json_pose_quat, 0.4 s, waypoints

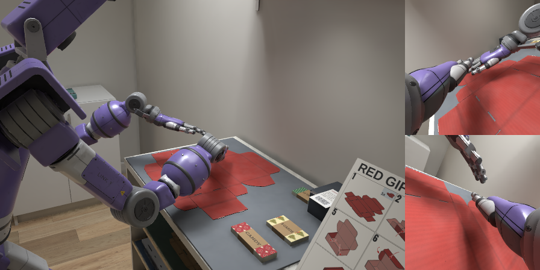R 620 18 834, 20 23 -95, 62 73 31, 29, tips 55 104 74, 27 142 99, 4 153 101, -18 145 97. L 539 119 894, 14 -35 -93, -93 28 -24, 30, tips 55 -104 74, 26 -144 96, 5 -153 102, -18 -145 97. Base. Camera 40 -938 1411, 45 81 -37, 88 -48 2
{"right": {"position": [0.620, 0.018, 0.834], "rotation": [0.054, 0.341, 0.927, 0.146], "gripper": 0.029, "thumb": [0.055, 0.104, 0.074], "index": [0.027, 0.142, 0.099], "middle": [0.004, 0.153, 0.101], "ring": [-0.018, 0.145, 0.097]}, "left": {"position": [0.539, 0.119, 0.894], "rotation": [0.047, 0.572, -0.798, 0.184], "gripper": 0.030, "thumb": [0.055, -0.104, 0.074], "index": [0.026, -0.144, 0.096], "middle": [0.005, -0.153, 0.102], "ring": [-0.018, -0.145, 0.097]}, "base": [0.000, 0.000, 0.000]}

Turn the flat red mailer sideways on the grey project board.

{"right": {"index": [0.026, 0.144, 0.096], "middle": [0.004, 0.154, 0.101], "ring": [-0.018, 0.144, 0.098]}, "left": {"position": [0.457, 0.217, 0.833], "rotation": [-0.090, 0.567, -0.809, 0.127], "index": [0.027, -0.144, 0.097], "middle": [0.005, -0.153, 0.103]}}
